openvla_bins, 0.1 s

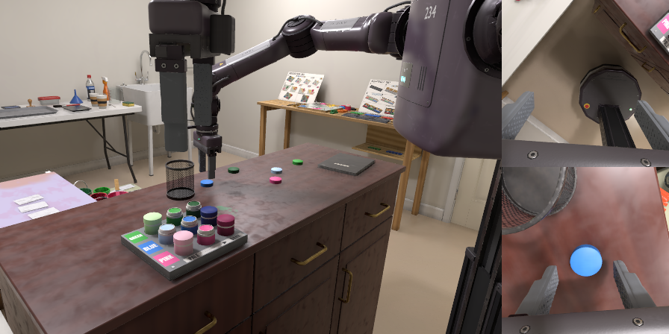R -138 14 1140, -4 95 32, -50 -29 82, 60. L -65 -46 400, -3 95 32, 8 -31 95, 110. Base. Camera 429, 3 -95 -32

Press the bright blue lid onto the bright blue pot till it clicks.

128 131 129 128 128 128 139 128 128 128 128 128 128 255 128 128 128
